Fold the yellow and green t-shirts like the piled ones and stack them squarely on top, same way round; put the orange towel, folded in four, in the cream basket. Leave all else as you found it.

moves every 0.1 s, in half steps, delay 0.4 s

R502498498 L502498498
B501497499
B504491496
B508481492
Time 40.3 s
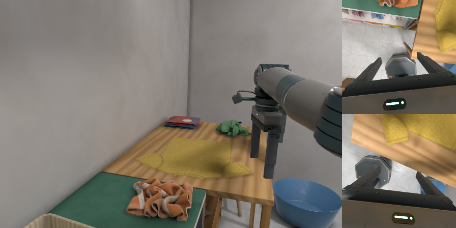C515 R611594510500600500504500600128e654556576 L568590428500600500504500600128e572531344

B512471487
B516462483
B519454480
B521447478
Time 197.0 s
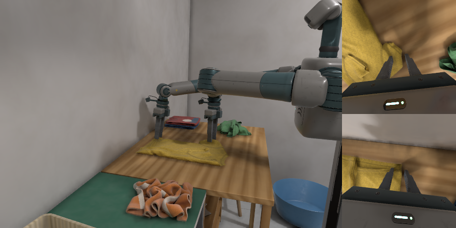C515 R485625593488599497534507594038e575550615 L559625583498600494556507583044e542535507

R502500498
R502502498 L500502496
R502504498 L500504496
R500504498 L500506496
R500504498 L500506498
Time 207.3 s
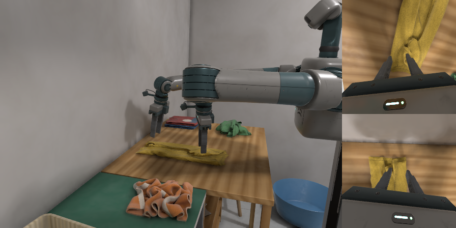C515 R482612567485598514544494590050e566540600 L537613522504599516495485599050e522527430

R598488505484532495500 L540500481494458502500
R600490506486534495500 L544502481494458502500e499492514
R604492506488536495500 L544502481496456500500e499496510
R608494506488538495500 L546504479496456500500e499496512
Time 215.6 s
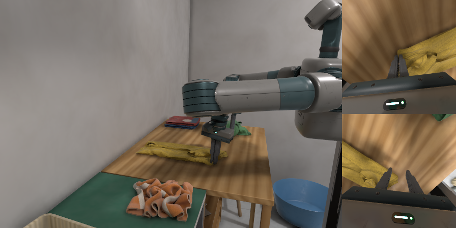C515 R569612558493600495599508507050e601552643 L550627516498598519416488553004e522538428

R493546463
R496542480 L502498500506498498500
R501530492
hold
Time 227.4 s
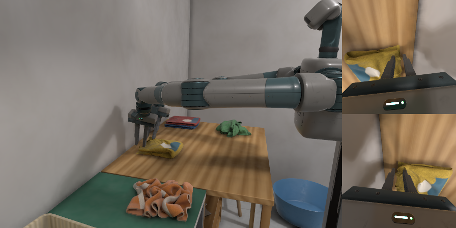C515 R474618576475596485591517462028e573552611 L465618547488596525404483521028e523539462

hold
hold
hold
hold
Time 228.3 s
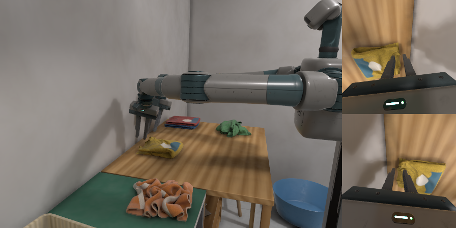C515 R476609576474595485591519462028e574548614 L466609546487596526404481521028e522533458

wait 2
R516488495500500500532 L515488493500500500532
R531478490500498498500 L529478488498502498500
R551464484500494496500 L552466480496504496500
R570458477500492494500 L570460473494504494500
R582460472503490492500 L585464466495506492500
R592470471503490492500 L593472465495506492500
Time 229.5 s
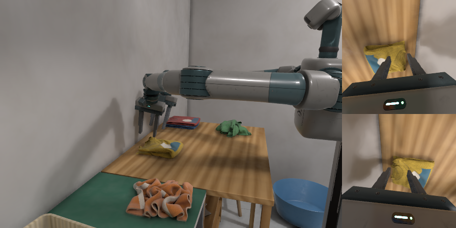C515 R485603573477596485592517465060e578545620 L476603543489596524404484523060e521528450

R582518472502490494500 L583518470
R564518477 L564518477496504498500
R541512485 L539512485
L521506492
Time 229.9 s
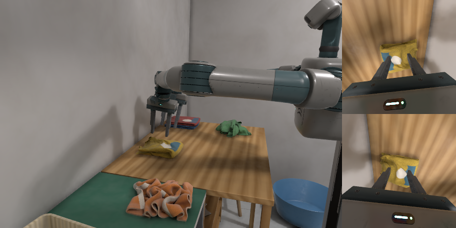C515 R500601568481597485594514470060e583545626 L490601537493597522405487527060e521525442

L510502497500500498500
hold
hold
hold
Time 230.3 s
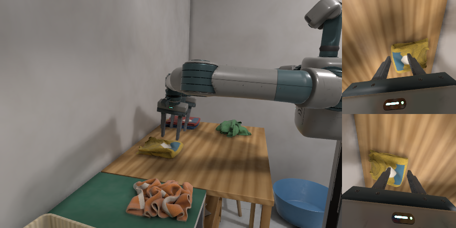C515 R511604564483598486596513474060e586547630 L501604533494598520405489529060e522524437

R502510500500498500500 L502508500
R502524500 L504522502
R504546500502496502500 L506544502
R504560500502496502500 L510558505500498502500
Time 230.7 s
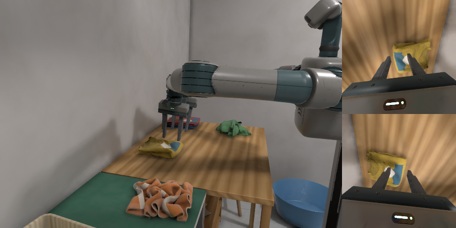C515 R512604563484598485596512475060e586547630 L503605533495598520405489529060e522525436

R506568500504494502500 L510568505
R506570500 L512570505500498502500
R504560500502496502500 L510562503
R504550498 L508548503500498502500
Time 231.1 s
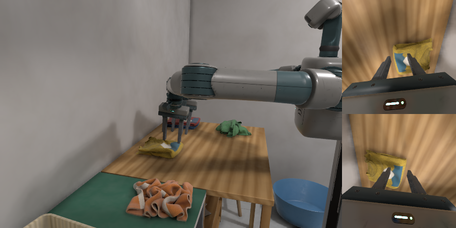C515 R512609564484598486596512476060e587549630 L503609533495598520405490529060e521527437

R504530500502498502500 L504528502
L504514500
hold
R502498498
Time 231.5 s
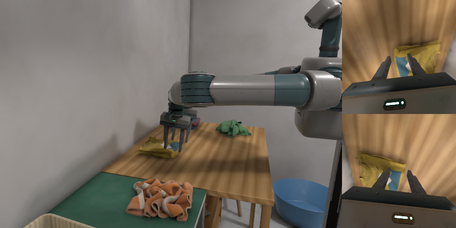C515 R513620564484598486597513479060e588555629 L504620534494598519405489528060e521533439

hold
hold
hold
hold
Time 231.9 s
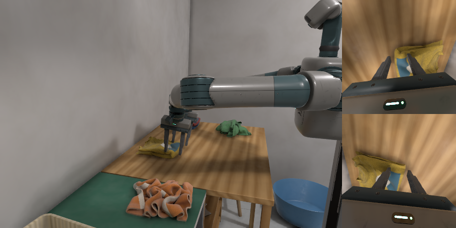C515 R513623564483598487597514479060e588557629 L505623534493598519405488528060e521535439

R500498500 L500498500
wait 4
R500500498
L502502498
R500502498 L502504500
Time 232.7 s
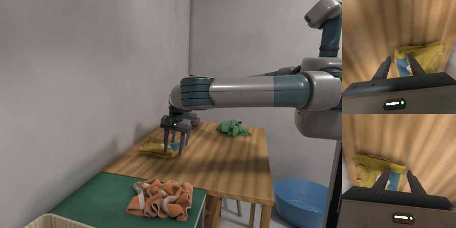C515 R513623564483598487597514479060e588557629 L504623534493598519405488528060e521535439

R502502498 L502506500
R502504498 L500506502
L500506500
R500504500 L500508500
R500504500 L502508500
R500506498 L502506500
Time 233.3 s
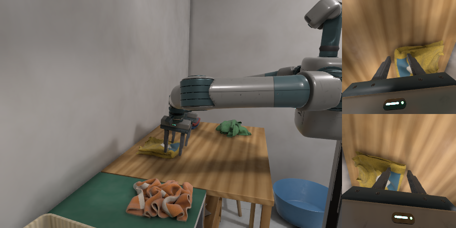C515 R513623564483598487597514479060e588557629 L504624534493598519405488528060e521536439

R500506498 L502506502
R500506498
R500504498 L502504500
hold
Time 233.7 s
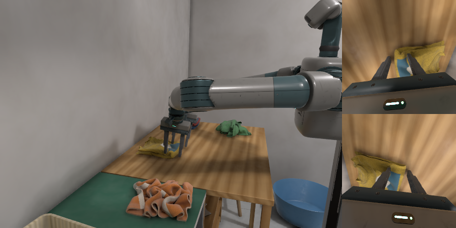C515 R513624564483598487597514479060e588557629 L504625535494598520405488528060e521537440

R500502498 L502504500
R500502498 L500504500
L500506500
R502502498 L500504500498500500500
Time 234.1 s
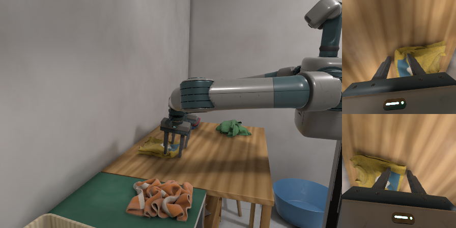C515 R513625564483598486597514479060e588558629 L504626535494598520405488528060e521537440

hold
hold
hold
hold
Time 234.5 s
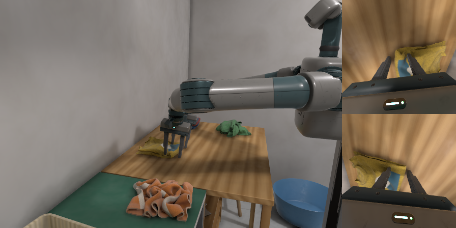C515 R512626563483598486597514479060e588558629 L504627535494598520405488528059e521538440

R500500500502500500482 L500502500498500500482
R492500501502500502500 L494502502500498502500
R486500503504500504500 L488502503500498504500
R486500503 L490502503500498504500
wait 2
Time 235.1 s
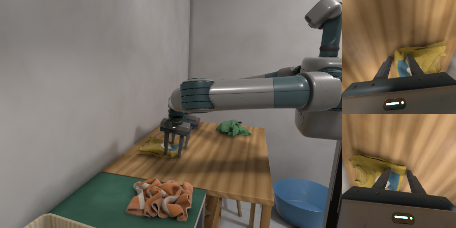C515 R512626563483598486597514479046e588559629 L504627535493598520405488528042e521538440

R500500500502502500500
hold
hold
hold
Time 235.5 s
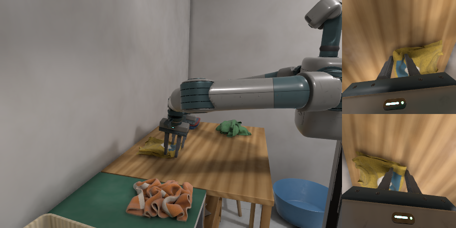C515 R510626564481597486597516480042e588559628 L502627536492597521405486527041e521538441

R500500500502500500490 L500502498498500502490
R492500501504500502490 L494504502500500504490
R486502503504502504490 L488504503500500506490
R486502501
L494504500
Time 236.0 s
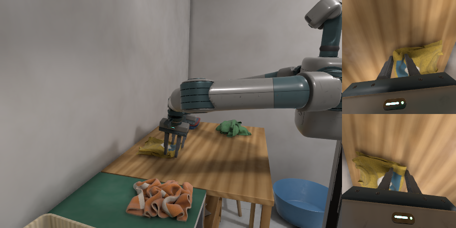C515 R510626564480597486596517479042e588559628 L502627536491597521405486527041e521538441

hold
hold
hold
hold
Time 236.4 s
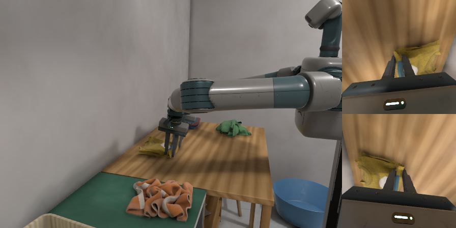C515 R508626564478597487596519479024e588559628 L500627536489597521405484527024e521538441

R500502500502500498490 L498504500498500502490
R494504502502500498490 L494504502498500502490
R490504503502500498490 L490504503498498500492
R490504503502502498492 L492504501498498500493
R494504502504502498493 L494506500498498500495
R498504500504502498495 L496506498498500500495
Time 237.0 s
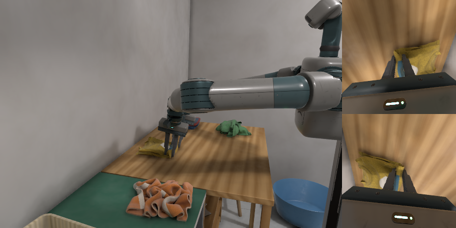C515 R508626564477596487596520479022e588559628 L500626536489597521405483527016e521538441

R500504500504500498495
R500504500504500498495
hold
R500504500502502498500
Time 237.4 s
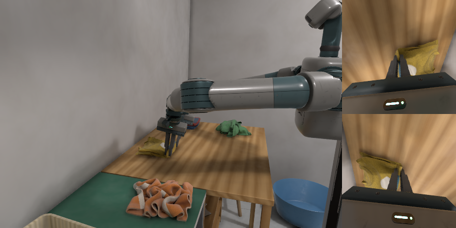C515 R507626565477596486596519479010e587559628 L499626537489597521405484526009e521538442

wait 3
L500506498
R502498500 L500500498
R502488500502504496500 L498488498500498500500
R500472502502506496500 L494472498502496498500
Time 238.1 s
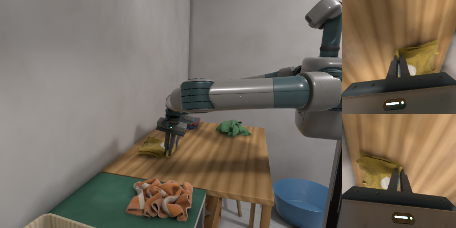C515 R506626565477596487596520479009e587559627 L498626537489597521405484527008e521538442

R498452502500508496500 L490454499502496496500
R494438504500508496500 L488438501502496496500
R492430503498506498500 L486430503
R490432505498504498500 L482430505502498498500
R483432507 L477432506
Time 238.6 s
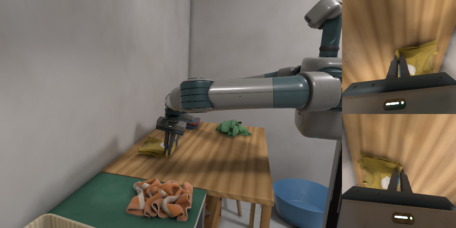C515 R506624565478597487596518477009e587558627 L498624537490597522405484525008e521538441

R475436506 L473434508
R469436508 L471436510
R467438508 L469438510
R465438511 L467438512
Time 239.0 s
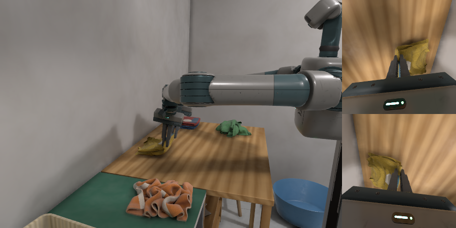C515 R505614565479597487595517474009e585553627 L495614537491597523404486524008e521533440

R463440511 L465440511
R459442513 L463442513
R457444513 L459444513
R457444513 L457444513
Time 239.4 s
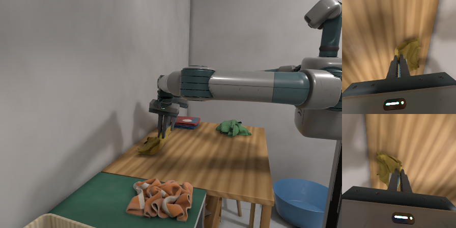C515 R499604567480597487595516474009e582547625 L490604539491597523404486524008e521528442

R461442513 L461442513
R467438510 L467438512
R473434508 L475434508
R480432504 L481430507
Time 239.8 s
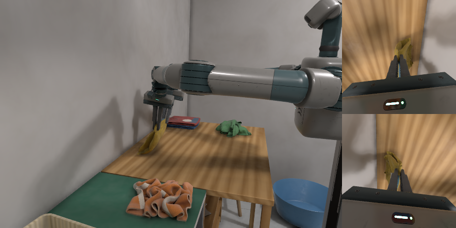C515 R493595569480597487595516474009e579541622 L484595541492597523404486524008e521524446

R486434503 L488436505
R492444501 L492446503
R496460500 L496460502
hold
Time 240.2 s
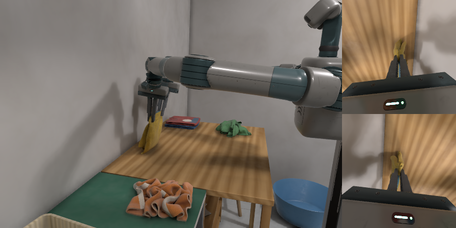C515 R487585571480597487595516474009e576536618 L478585543491597523404486524008e522521450

hold
R502496500
L502496498
hold
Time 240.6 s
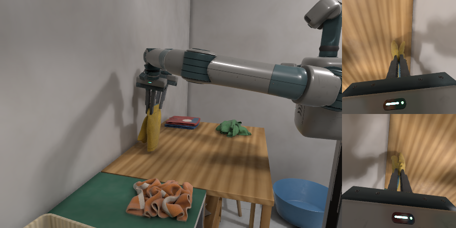C515 R485577571480597487595516474009e574530616 L476577544491597523404486524008e523516453

hold
hold
hold
hold
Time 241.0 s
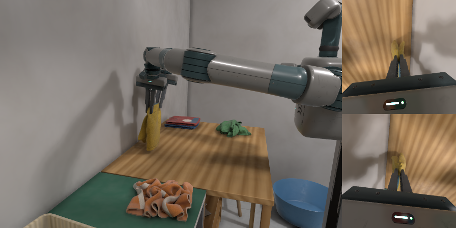C515 R485577571480597487595516474009e574530616 L476577544491597523404486524008e523516453

hold
hold
hold
hold
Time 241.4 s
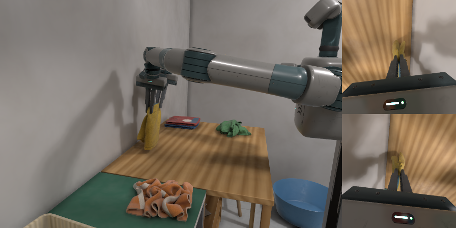C515 R485577571480597487595516474009e574530616 L476577544491597523404486524008e523516453

hold
hold
hold
hold
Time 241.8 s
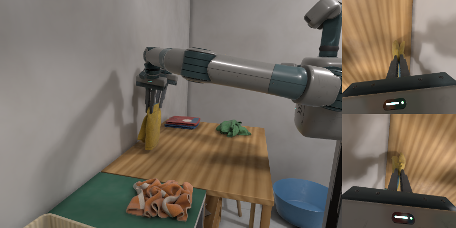C515 R485577571480597487595516474009e574530616 L476577544491597523404486524008e523516453

hold
hold
hold
hold
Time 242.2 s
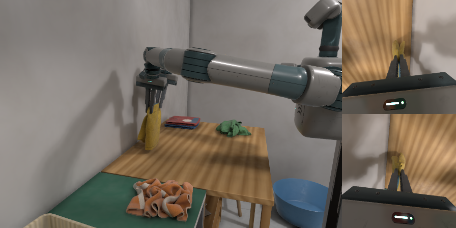C515 R485577571480597487595516474009e574530616 L476577544491597523404486524008e523516453

hold
R506490504 L506490504
R509480513500502502500 L509482513502500502500
R514466523500502504500 L514468521502500504500
R520456532500500506500 L518458529504500506500
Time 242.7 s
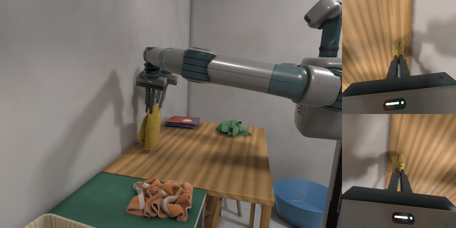C515 R485577571480597487595516474009e574530616 L476577544491597523404486524008e523516453

R523450536502500506500 L521450534
R523450538502500506500 L521450534504498504500
R520456532 L518456529504498504500
R516464525500500504500 L514464523
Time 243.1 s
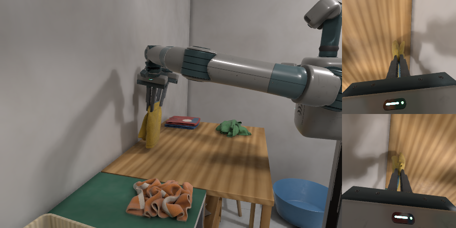C515 R486574573478597487595518473009e575529617 L477574546490597524404484524008e523514454

R511476515 L509476513
hold
L502494500
hold
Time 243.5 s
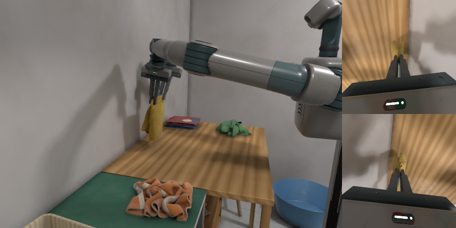C515 R489566579475596488594521473009e580526623 L480567551487596525404481523008e524510456

hold
hold
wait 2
R504498498 L504498496
hold
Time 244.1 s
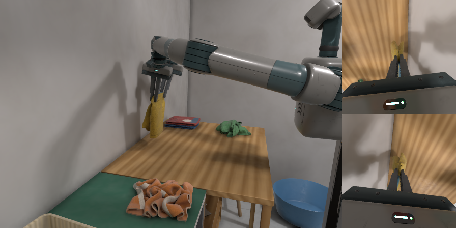C515 R490564581475596488594521473009e581524624 L481565553487596526404481522008e525509458

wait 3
R502498498
hold
B500497500
B501489500
B501477500
B502464500
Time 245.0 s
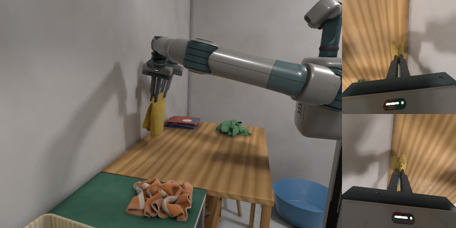C515 R490564581475596488594521473009e581525625 L481565553487596526404481522008e525509457

L505498508498500502500 B503453500
B503444500
B503439500
B504435500
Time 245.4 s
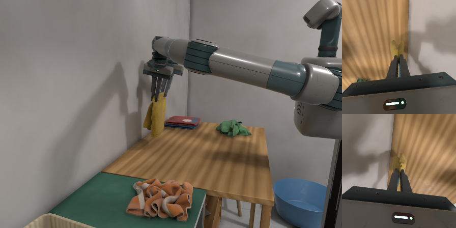C515 R492564586475596488594521474009e582524629 L482565557487596526404481522008e526509462

B504435500
B504436500
R502498498 B503440499
B503447500
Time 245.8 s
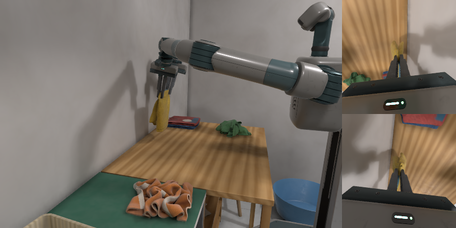C515 R498565610475596488594521473009e588525651 L489565582486596525405481523008e532509484

B502456500
B502466500
B501479500
B501491500
